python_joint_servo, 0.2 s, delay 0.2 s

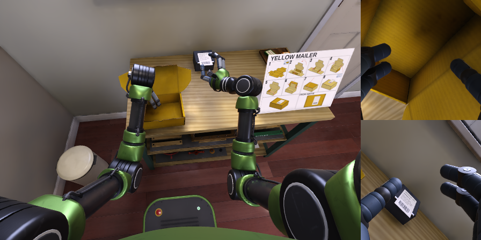R joints 8 10 116 43 -81 7, 684 -179 263, 97 26 0, 16 -61 78, 45, tips 0 -31 146, 12 30 147, -12 31 147. L joints -17 21 105 -23 -94 -135, 604 89 124, 5 -15 -99, 84 54 -3, 69, tips 0 44 145, 12 -42 147, -12 -42 147. Torso joints 529. Base. Head -5 59. Camera 101 -7 759, 51 -5 -86, -9 -100 0
right.servo_j([0.147, 0.173, 2.026, 0.754, -1.422, 0.115])
right.gripper.move(0.045)
right.move_thumb(0.000, -0.031, 0.146)
right.move_index(0.012, 0.030, 0.147)
right.move_middle(-0.012, 0.031, 0.147)
left.servo_j([-0.294, 0.373, 1.833, -0.404, -1.636, -2.363])
left.gripper.move(0.069)
left.move_thumb(0.000, 0.044, 0.145)
left.move_index(0.012, -0.042, 0.147)
left.move_middle(-0.012, -0.042, 0.147)
torso.move(0.529)
base.move(0.000, 0.000, 0.000)
head.move(-0.089, 1.030)

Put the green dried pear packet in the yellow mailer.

right.servo_j([0.034, 0.050, 2.116, 0.312, -1.113, 0.591])
left.servo_j([-0.295, 0.375, 1.832, -0.405, -1.638, -2.363])
left.move_index(0.012, -0.043, 0.147)
left.move_middle(-0.012, -0.043, 0.147)
